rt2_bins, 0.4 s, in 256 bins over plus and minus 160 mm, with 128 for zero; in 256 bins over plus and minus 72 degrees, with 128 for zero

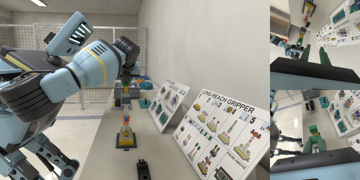R 538 -98 307, -12 76 -64, 99 15 0, 17. L 531 165 368, 36 -74 -57, 90 44 0, 31. Base. Camera 632 -779 407, -8 98 -20, 100 8 1

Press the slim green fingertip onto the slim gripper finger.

0 128 126 132 128 128 128 255 128 128 128 128 128 128 182 128 128 128
